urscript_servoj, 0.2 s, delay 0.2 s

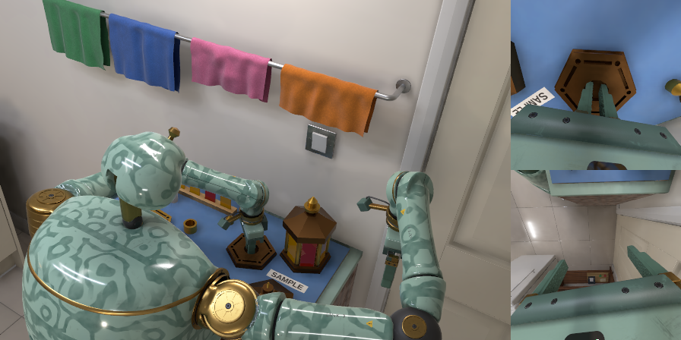R joints 129 76 -99 104 -132 140 -127, 412 -434 273, 0 -1 -100, 98 20 0, 110. L joints 89 5 -97 78 111 -97 59, 490 -28 30, 2 0 -100, 71 70 2, 13. Torso joints 317. Base. Camera -446 -561 1119, 70 39 -60, 52 -86 4
servoj([2.2436, 1.3334, -1.7245, 1.8108, -2.3025, 2.4398, -2.2105]) # right
rq_move(0) # right
servoj([1.5613, 0.0793, -1.6871, 1.3619, 1.9406, -1.6933, 1.0289]) # left
rq_move(225) # left
set_torso([0.317])
set_base([0.000, 0.000, 0.0000])

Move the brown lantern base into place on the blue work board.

servoj([2.2457, 1.3360, -1.7244, 1.8144, -2.3039, 2.4418, -2.2109]) # right
servoj([1.5614, 0.0866, -1.6919, 1.3992, 1.9620, -1.6974, 1.0492]) # left
rq_move(220) # left
set_base([0.000, 0.000, 0.0001])
